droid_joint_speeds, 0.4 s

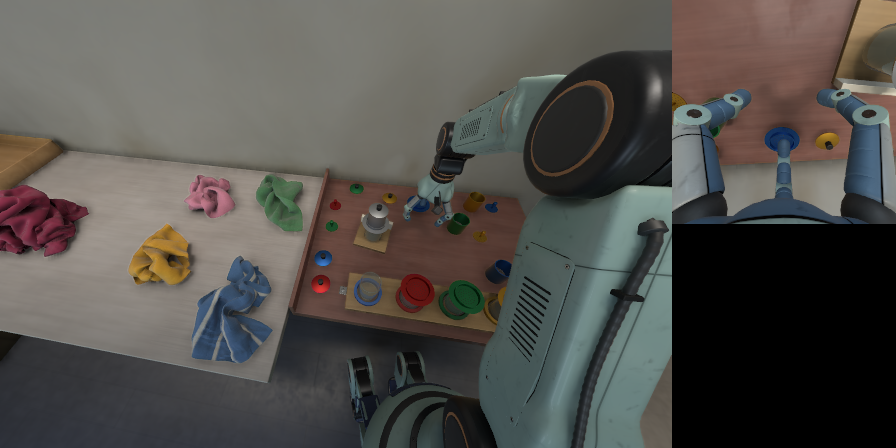R joints 13 21 98 3 51 -55, 463 -108 888, -2 0 -100, 76 65 -1, 83, tips 0 -50 147, 43 25 147, -43 25 147. Torso joints 185. Base. Camera 51 203 1426, 59 -6 -80, -10 -100 0

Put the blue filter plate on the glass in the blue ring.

[0.05, 0.59, -0.91, 0.00, 0.33, -0.04, 0.41, 0.000, 0.000, 0.000, 0.000, 0.000, 0.000, 0.000, 0.000, 0.000, 0.000, 0.000, 0.000, 0.000]
